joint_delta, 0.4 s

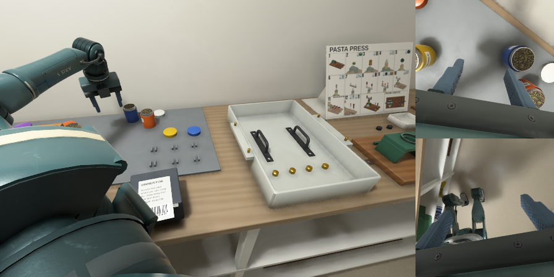R joints -16 141 42 87 -41 103 -150, 391 -279 400, 0 0 -100, 0 -100 0, 110. L joints 96 103 -90 76 -105 84 -132, 272 749 113, 8 29 -96, 97 -26 0, 66. Torso joints 314. Base. Head 45 39. Camera 90 60 454, 55 55 -63, 70 -71 0

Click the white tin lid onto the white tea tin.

L470343514377528475435500 B500500500
